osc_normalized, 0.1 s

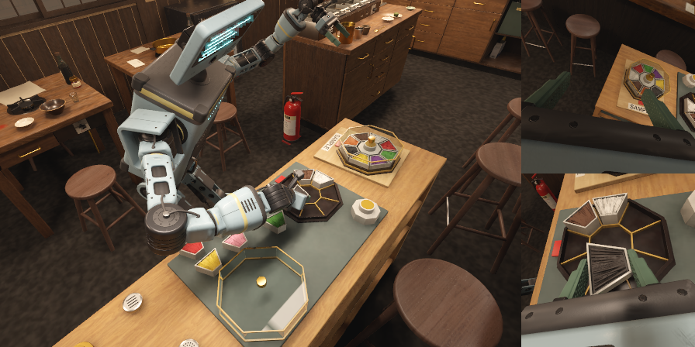R 511 -186 84, 26 73 -63, 94 -34 -1, 58. L 591 497 382, 78 -25 -57, -30 -95 1, 110. Base. Camera 572 -904 855, -19 71 -68, 97 23 -4

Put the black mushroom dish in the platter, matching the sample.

[-0.051, 0.046, -0.002, -0.002, 0.000, 0.170, 0.10, 0.000, 0.000, 0.000, 0.000, 0.000, 0.000, -1.00, 0.000, 0.000, 0.000]
